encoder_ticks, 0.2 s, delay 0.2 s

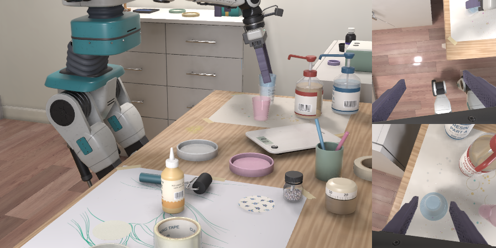R joints 91 8 -104 57 -92 67 -135, 642 -57 845, 26 3 -96, 10 -99 0, 70. L joints 118 34 -101 99 -67 91 -116, 439 138 1029, 0 0 -100, 0 -100 0, 128. Torso joints 324. Camera 950 -1863 1297, -30 90 -32, 95 31 -2
3084,2144,861,2692,1000,2816,507,70,3391,2435,900,3178,1291,3089,722,128,324

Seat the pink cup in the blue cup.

3095,2144,866,2692,1007,2830,502,73,3391,2435,900,3179,1291,3089,723,128,324
